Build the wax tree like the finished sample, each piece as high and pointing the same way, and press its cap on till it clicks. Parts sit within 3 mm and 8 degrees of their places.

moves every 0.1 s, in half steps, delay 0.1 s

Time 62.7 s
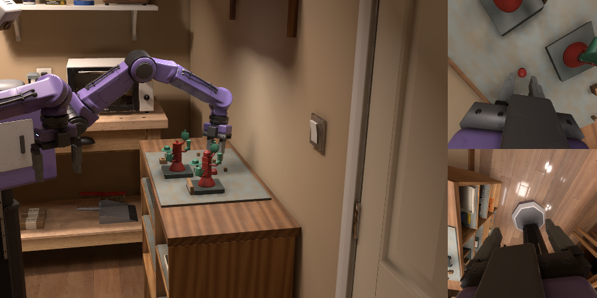C516 R395618597500600500425500434094e321579560 L496654743491598485413500549032e434563714

L500500500
hold
hold
hold
hold
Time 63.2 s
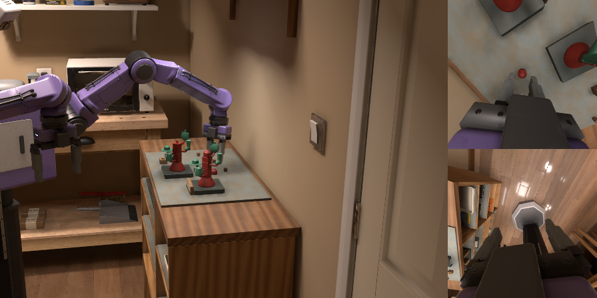C516 R395618597500600500425500434094e321579560 L496654743492599485413500549032e434564713

hold
L500512500
L500526500
L497544500
L497554500
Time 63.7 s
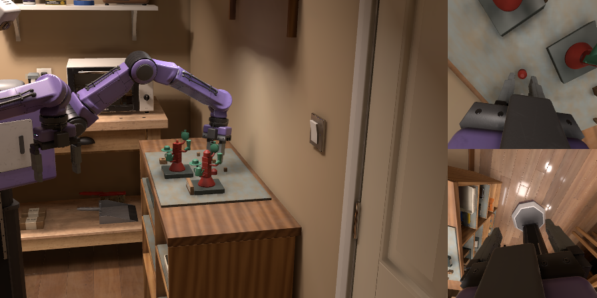C516 R395618597500600500425500434094e321579560 L496656743492599485413500549032e435565713

L497550500
L500536500
L500520500
L500508500500500500500
L498500499
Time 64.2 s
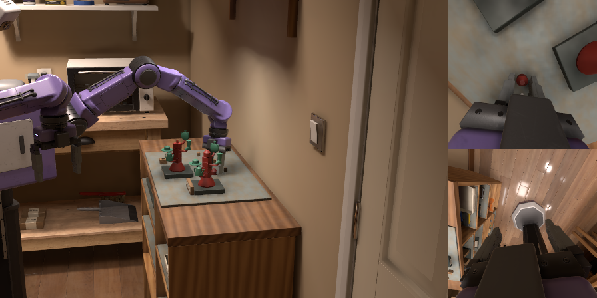C516 R395618597500600500425500434094e321579560 L496665743492599485413500549032e437569715

hold
hold
L500500500500500500468
hold
hold
hold
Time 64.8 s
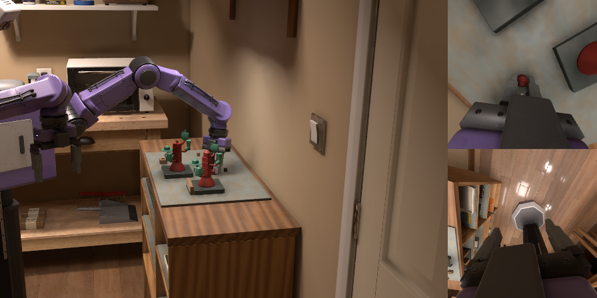C516 R395618597500600500425500434094e321579560 L495665743492598485413500549022e437569715

L500498500
L500484500
L500466500
L497436500
L490412499e475458483
L477392499e465444480
L463384497e458440466
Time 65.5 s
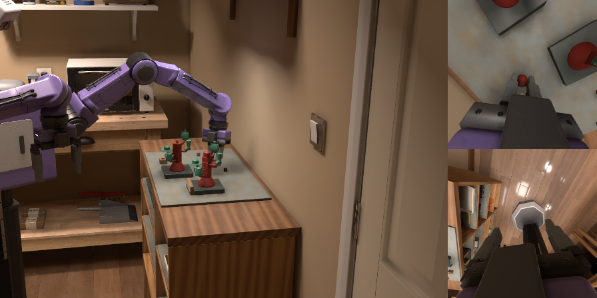C516 R395618597500600500425500434094e321579560 L495656743492599485413500549022e434564714

L443388498e452436455
L425398498e451440438
L409410497e450446429
L399424494e446452428
L393442494e441456440
